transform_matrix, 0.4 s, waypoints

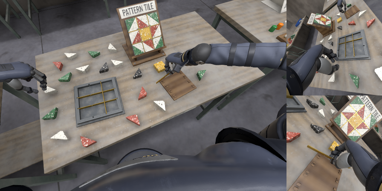R 507 -256 65, 1 0 -100, 92 40 1, 0, tips 15 39 124, 24 52 125, 6 54 125, -10 42 58, -22 41 52. L 460 300 189, 0 0 -100, -50 86 0, 12, tips 16 -34 124, 24 -60 126, 7 -60 125, -10 -40 66, -21 -39 60. Base. Camera 113 -16 610, 47 -12 -88, -24 -97 0
right matrix: -0.399 0.917 0.007 0.507 0.917 0.399 0.002 -0.256 -0.001 0.008 -1.000 0.065; gripper: 0.000; thumb: 0.015 0.039 0.124; index: 0.024 0.052 0.125; middle: 0.006 0.054 0.125; ring: -0.010 0.042 0.058; little: -0.022 0.041 0.052
left matrix: -0.865 -0.502 -0.002 0.460 -0.502 0.865 -0.002 0.300 0.003 -0.001 -1.000 0.189; gripper: 0.012; thumb: 0.016 -0.034 0.124; index: 0.024 -0.060 0.126; middle: 0.007 -0.060 0.125; ring: -0.010 -0.040 0.066; little: -0.021 -0.039 0.060
base: 0.000 0.000 0.000

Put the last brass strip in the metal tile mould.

right matrix: -0.743 0.669 -0.001 0.491 0.669 0.743 -0.002 -0.095 0.000 -0.002 -1.000 0.096; thumb: 0.016 0.046 0.122; index: 0.023 0.048 0.124; middle: 0.006 0.051 0.123; ring: -0.010 0.041 0.058; little: -0.021 0.041 0.052
left matrix: -0.865 -0.502 -0.002 0.460 -0.502 0.865 -0.003 0.300 0.003 -0.002 -1.000 0.189; thumb: 0.015 -0.033 0.124; middle: 0.006 -0.061 0.126
